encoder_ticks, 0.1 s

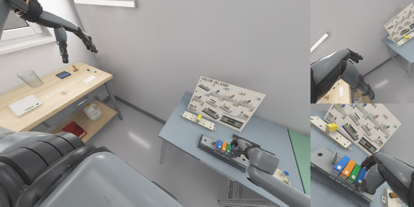R joints 42 73 -84 110 13 -42 91, 538 -249 80, 0 1 -100, 100 -2 0, 50, tips 17 14 123, 27 80 124, 6 80 125, -14 43 56. L joints -40 76 85 120 101 -98 11, 331 509 553, 0 0 -100, -100 0 0, 96, tips 17 13 122, 29 -106 123, 6 -107 125, -18 -107 121. Torso joints 816. Base. Camera 120 40 720, 58 35 -73, 51 -86 0
2523,2875,1094,3305,2199,1566,3078,50,17,14,123,27,80,124,6,80,125,-14,43,56,1597,2908,3014,3415,3197,935,2174,96,17,13,122,29,-106,123,6,-107,125,-18,-107,121,816,0,0,2048

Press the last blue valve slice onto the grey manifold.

2524,2879,1095,3310,2200,1565,3078,36,17,24,122,26,74,124,6,74,124,-13,43,56,1597,2905,3015,3417,3196,935,2173,96,17,13,122,29,-106,123,6,-107,125,-18,-107,121,816,0,0,2048
